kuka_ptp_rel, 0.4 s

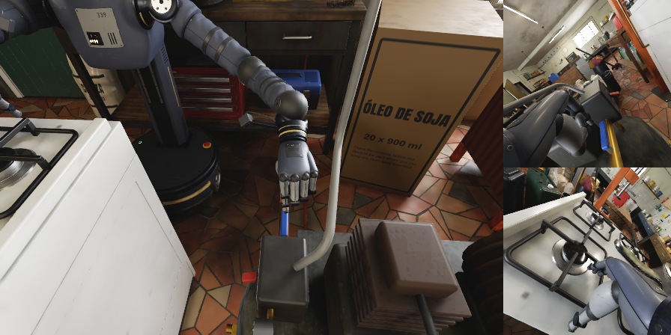R joints 91 9 -67 82 52 -98 62, 610 23 917, 0 0 -100, 100 0 0, 96, tips 15 -12 123, 21 106 124, 4 106 125, -13 107 122, -28 104 102. L joints 30 55 0 66 68 -42 -23, 648 613 768, 47 4 -88, -88 -7 -47, 0, tips 21 -44 80, 18 -47 124, 6 -44 74, -10 -40 66, -22 -38 60. Torso joints 482. Camera 969 589 1229, -68 -10 -73, -10 99 -4

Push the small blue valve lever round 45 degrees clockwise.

R: PTP_REL {A1 0.00, A2 0.03, A3 0.01, A4 0.06, A5 0.01, A6 -0.02, A7 0.02}
L: PTP_REL {A1 7.04, A2 -3.85, A3 -2.05, A4 -11.85, A5 3.43, A6 1.52, A7 -11.25}
